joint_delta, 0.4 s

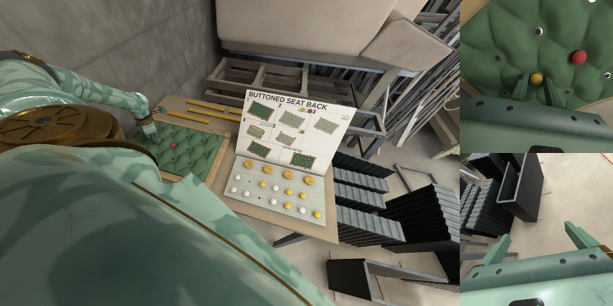R joints -30 18 4 46 19 32 21, 77 -500 655, 64 -37 -68, -65 -74 -20, 110. L joints 81 95 -126 80 115 -51 -25, 204 654 904, -1 0 -100, -30 -95 0, 31. Torso joints 454. Base. Head 43 54. Camera 86 50 1481, 43 40 -81, 68 -73 0

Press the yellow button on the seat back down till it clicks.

R500500500501500499500500 L506520525517486467519500 B500500500
